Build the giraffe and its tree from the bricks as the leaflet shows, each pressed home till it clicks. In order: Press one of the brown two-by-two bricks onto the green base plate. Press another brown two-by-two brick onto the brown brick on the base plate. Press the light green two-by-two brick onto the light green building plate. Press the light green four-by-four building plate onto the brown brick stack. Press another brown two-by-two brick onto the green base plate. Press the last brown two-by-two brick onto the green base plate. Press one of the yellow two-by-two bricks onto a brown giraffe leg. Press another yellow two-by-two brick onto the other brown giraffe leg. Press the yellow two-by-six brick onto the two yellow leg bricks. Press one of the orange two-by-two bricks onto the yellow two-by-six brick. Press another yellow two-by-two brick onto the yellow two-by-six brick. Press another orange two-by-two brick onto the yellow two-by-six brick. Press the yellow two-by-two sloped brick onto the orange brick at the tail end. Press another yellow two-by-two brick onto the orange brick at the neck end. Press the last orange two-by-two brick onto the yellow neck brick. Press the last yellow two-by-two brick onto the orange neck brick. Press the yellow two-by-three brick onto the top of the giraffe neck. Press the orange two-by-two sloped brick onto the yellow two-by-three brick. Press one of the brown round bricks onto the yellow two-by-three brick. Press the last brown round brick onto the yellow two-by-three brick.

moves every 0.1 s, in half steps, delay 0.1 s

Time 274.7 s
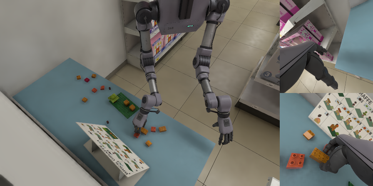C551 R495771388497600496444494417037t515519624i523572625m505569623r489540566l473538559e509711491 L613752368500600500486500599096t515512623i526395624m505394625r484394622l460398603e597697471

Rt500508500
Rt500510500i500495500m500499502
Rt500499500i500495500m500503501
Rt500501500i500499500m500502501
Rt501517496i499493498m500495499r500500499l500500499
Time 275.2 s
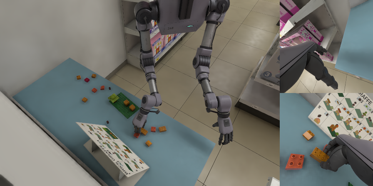C551 R494771387496600495444494417030t515522625i522567626m505567624r489540566l473538559e509711491 L613752368500600500486500599096t515512623i526395624m505394625r484394622l460398603e597697471

Rt503534488i499486495m500488496r500500497l500500497
Rt505543480i498479492m500482493
Rm500482493r500500497
Ri498477492m500481493r500500497l500500498
Rl500500498
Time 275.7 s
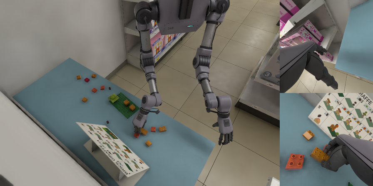C551 R494771387497600496444494417025t515527624i522567625m505567623r489540562l473538556e509711491 L613752368500600500486500599096t515512623i526395624m505394625r484394622l460398603e597697471

Rt506539482r500500497l500500498
Rt504529489i499483495m500487496
Rt501510498i500494499m500495499r500500501l500500501
Rt500500499i500501500m500501500
Rt500500499
Rt500501500i500501500
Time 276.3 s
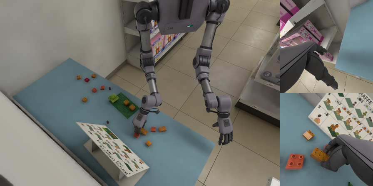C551 R494771387497600496444495417028t515525624i522568625m505567623r489540561l473538555e509711490 L613752367500600500486500599096t515512623i526395624m505394625r484394622l460398603e597697471

Rt500501500i500501500m500502501
Rt500499500i500503500m500504501
Rt500494500i501506500m500510502r500500502l500500501
Rt500493500m500512503r500500503l500500502
Rt501496500m500514504r500500504l500500503
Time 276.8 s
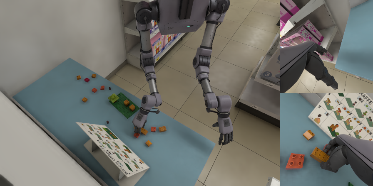C551 R495771388497600496444495417035t514521624i523571625m505569622r489540562l473538556e509711491 L613752368500600500486500599096t515512623i526395624m505394625r484394622l460398603e597697471

Ri500504500m500515504
Rt500501500m500516504l500500502
Ri500503500m500517504r500500501
Ri500503500m500518504
R496512501m500519503
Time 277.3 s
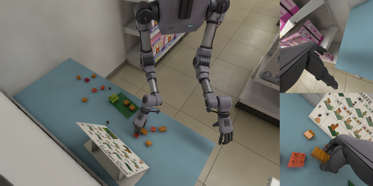C551 R495771388496600496444494417040t515519624i523575625m505573624r489540566l473538559e509711491 L613752368500600500486500599096t515512623i526395624m505394625r484394622l460398603e597697471

R496500501i500501500m500519503
R498486500i500499500
R500468500i500498500m500498500
R500466500m500488499
R500482502m500486498
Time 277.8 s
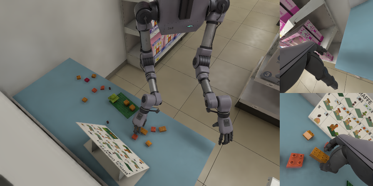C551 R495768388498600497444496417049t515519624i523575625m505589627r489540566l473538559e509711491 L613752368500600500486500599096t515512623i526395624m505394625r484394622l460398603e596697471

R501500504m500489498
Rm500493499
hold
hold
hold
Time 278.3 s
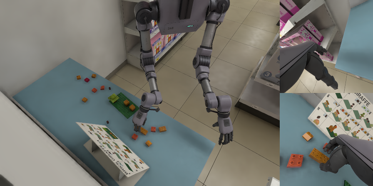C551 R495767389498600498444497417041t515519624i523575625m505574625r489540566l473538559e509711492 L613752368500600500486500599096t515512623i526395624m505394625r484394622l460398603e597697471

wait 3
R499508496500502500500
R497516492500504500500
R497528492
R498534496
R500526500
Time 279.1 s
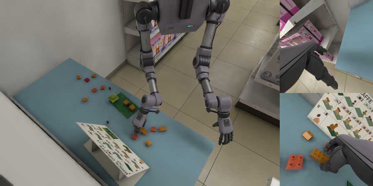C551 R494772388498600498443497418041t515519624i523575625m505574625r489540566l473538559e508710489 L613752368500600500486500599096t515512623i526395624m505394625r484394622l460398603e597697471

R500512500
R500502500
hold
Ri500499500m500499500
Rt500504500i500495500m500495500
Rt500507500i499492500m500492500
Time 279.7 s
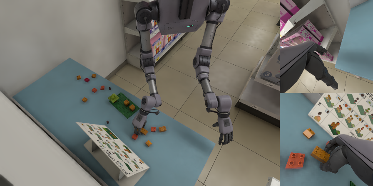C551 R494773388498600498443497418039t515519624i523573625m505573625r489540566l473538559e508710489 L613752368500600500486500599096t515512623i526395624m505394625r484394622l460398603e597697471

Rt500510500i499490500m500496500
Rt500504500i500496500m500495500
Rt501505499i500498499m500497499
Rt502522493i499490497m500489496r500501498l500500498
Rt504537485i499482494m500482492r500500497
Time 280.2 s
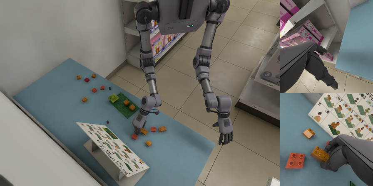C551 R494773388498600498443497418027t515525624i522567625m505567625r489540565l473538559e508710489 L613752368500600500486500599096t515512623i526395624m505394625r484394622l460398603e597697471

Rt505541481i498479492m500480490l500500497
Rt505541481i498477492m500478490r500500497
Rr500500497l500500498
Rl500500498
Rt506537484i498479493m500480492r500500497l500500498
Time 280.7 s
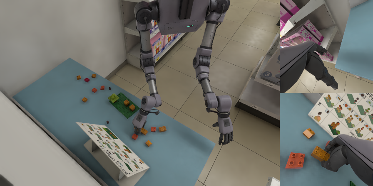C551 R494773388498600498443497418025t514527624i522567625m505567625r489540561l473538555e508710489 L613752368500600500486500599096t515512623i526395624m505394625r484394622l460398603e597697471

R500496500t505533487i499482494m500482493l500501498
R500480500t505530489i499484495m500484494r500501497l500501498
R500460502t504528490i499485495m500485494l500501498
R497446506500502500500t504526491i499486496m500486495r500501498l500501498
R494444515t503525492r500501499
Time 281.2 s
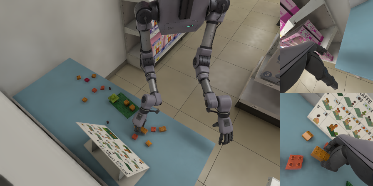C551 R494766388498600497442497418026t515526624i522567625m505567625r488541557l473539552e508711491 L613752368500600500486500599096t515512623i526395624m505394625r484394622l460398603e597697471

R486454530500504500500t503524492i499487496m500487495r500501499l500501499
R480468547500506500500r500502499l500501499
R469480571500508500500
R459490590500508500500t503526491i499486495m500486494
R451492607500510500500t503528490i499485495
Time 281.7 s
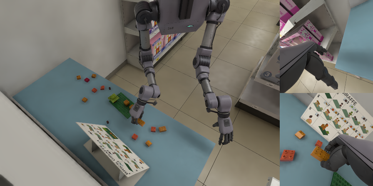C551 R488758402498600497438497422026t515526624i522567625m505566625r488543556l472540551e504711505 L613752368500600500486500599096t515512623i526395624m505394625r484394622l460398603e597697471

R448492615502512500500t503529490m500485494
R450492613502514500500t503531489i499484496
R451492607500512500500i499484495
R461496588500510500500
R470500568500508500500t504530489
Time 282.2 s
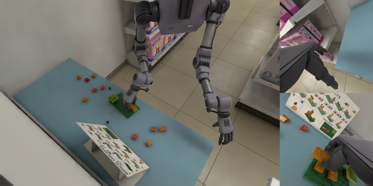C551 R475756430498600497430497428026t514526624i522566625m505566625r488543556l472540551e492704531 L613752368500600500486500599096t515512623i526395624m505394625r484394622l460398603e597697471

R483512538t504529490i499485495
R490522519
R497518506t504528490m500486494
R500508502
R500502500i499486496
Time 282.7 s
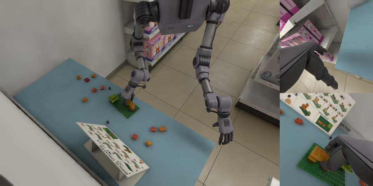C551 R473759436498600497429497430026t515526624i522566625m505566625r488543556l472540551e489702536 L613752368500600500486500599096t515512623i526395624m505394625r484394622l460398603e597697471

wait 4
Rt503527491
hold
hold
R500502500
R498506500
R498508500
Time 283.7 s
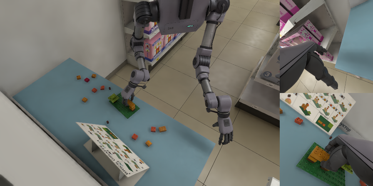C551 R473760436498600497429497430026t515526624i522567625m505566625r488543556l472540551e489702536 L613752368500600500486500599096t515512623i526395624m505394625r484394622l460398603e597697471

R498508500
R500506500500498500500
R500506500
R500506502
R502508502
hold
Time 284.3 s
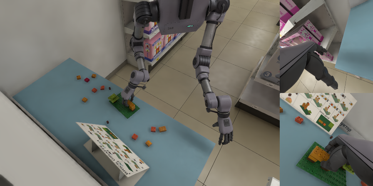C551 R472761436498600497430497429026t515526624i522566625m505566625r488543556l472540551e489702536 L613752368500600500486500599096t515512623i526395624m505394625r484394622l460398603e597697471

R500508502
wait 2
R502512502
R502516504
R502520504
R503522506t503530490i499485495
R503526506t504533488i499484495m500485494
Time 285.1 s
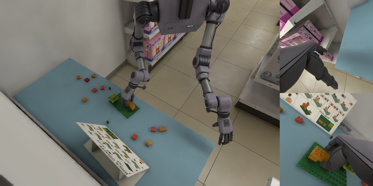C551 R472762436498600497430496429026t514525624i522566625m505566624r488543556l472540551e489702536 L613752368500600500486500599096t515512623i526395624m505394625r484394622l460398603e597697471

R503530506t504535486i499483494m500484493
R503530508t505537485i499482494m500483493
R505530507
Rt505539484i498481494m500482493
R505530507t505540483i498481493
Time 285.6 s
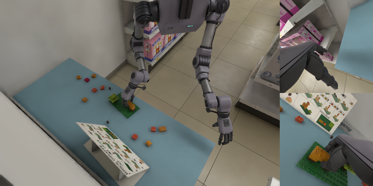C551 R472763436498600496430496429025t514525624i522565625m505565624r488543556l472540551e489702536 L612752368500600500486500599096t515512623i526395624m505394625r484394622l460398603e597697471

hold
Rt505539484
R503528508t504530489i499486495m500487495
R503512506t501511498i500495499m500495499
R500498502t500499500i500500501m500500501
R500496502i500500501m500500499
Rt500499500i500500499m500500499
Ri500501499m500500499
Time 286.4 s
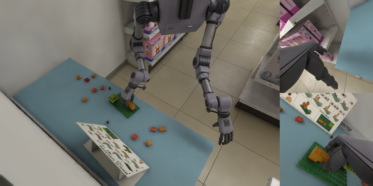C551 R473762436498600497429497429030t514522624i522567625m505567624r488543556l472540551e489702536 L613752368500600500486500599096t515512623i526395624m505394625r484394622l460398603e597698471

R500496500t500498500i500503500m500502500
R500480498t500495499i501507500m500507500r500499503l500499502
R500464498t501491500i501510501m500511501r500497506l500499504
R501454494t501491500i501510500m500511501r500497506l500499505
R502454488t501495501r500498506l500499505
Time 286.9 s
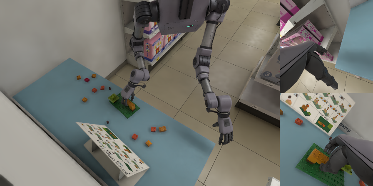C551 R473756436498600497429497429048t515515624i523577625m505578625r489541561l473539554e488701536 L613752368500600500486500599096t515512623i526395624m505394625r484394622l460398603e597697471

R505464473500498500500r500500505l500499504
R507478459500496500500l500499503
R511498440500494500500i500501500r500500502l500499502
R514512424500492500500
R518522405500488500500
